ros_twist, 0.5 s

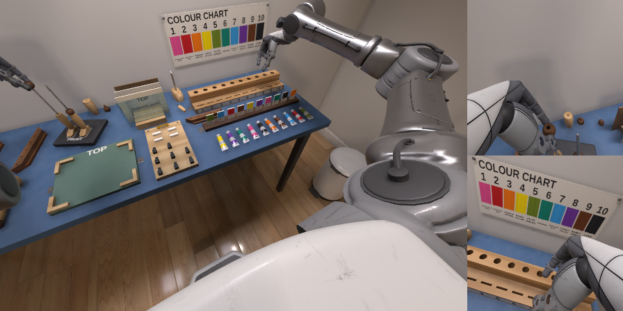R 741 -484 165, 6 34 -94, 99 -14 1, 19, tips 14 26 134, 16 76 136, 6 47 80, -11 44 71. L 859 307 224, 5 -37 -93, -99 -11 -1, 9, tips 16 -32 134, 17 -68 135, 7 -47 72, -11 -45 64. Base. Head -27 52. Camera 123 -36 508, 54 -28 -79, -45 -89 0

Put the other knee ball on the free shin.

right_twist: {linear: {x: -0.001, y: 0.000, z: 0.000}, angular: {x: 0.00, y: 0.00, z: 0.00}}
right_gripper: {position: 0.019}
right_thumb: {thumb_x: 0.000, thumb_y: 0.000, thumb_z: 0.000}
right_index: {index_x: 0.000, index_y: 0.000, index_z: 0.000}
right_middle: {middle_x: 0.000, middle_y: 0.000, middle_z: 0.000}
right_ring: {ring_x: 0.000, ring_y: 0.000, ring_z: 0.000}
left_twist: {linear: {x: 0.000, y: -0.001, z: -0.124}, angular: {x: -0.02, y: -0.02, z: 0.00}}
left_gripper: {position: 0.000}
left_thumb: {thumb_x: 0.000, thumb_y: 0.000, thumb_z: 0.000}
left_index: {index_x: 0.000, index_y: 0.000, index_z: 0.000}
left_middle: {middle_x: 0.000, middle_y: 0.000, middle_z: 0.000}
left_ring: {ring_x: 0.000, ring_y: 0.000, ring_z: 0.000}
cmd_vel: {linear: {x: 0.000, y: 0.000}, angular: {z: 0.000}}
head: {pan: 0.00, tilt: 0.00}
